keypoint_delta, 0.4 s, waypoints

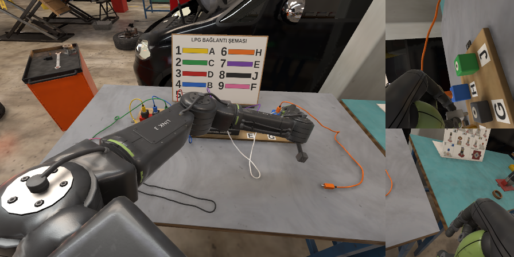R 602 338 37, -11 98 13, 75 0 66, 12, tips 15 28 124, 15 66 125, 6 44 74, -10 40 66, -21 39 60. L 334 480 520, -30 63 72, -90 6 -43, 2, tips 15 -34 124, 16 -57 125, 7 -45 63, -10 -42 56, -22 -42 51. Base. Head 39 45. Camera 1375, 0 71 70, 100 0 0

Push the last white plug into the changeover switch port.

R500500500504500503497500497t500500500i499501500m500500500r500501500l500500500 L499500501504501502496501498t504470486i506528485m500500500r500500500l501501501 B500500500
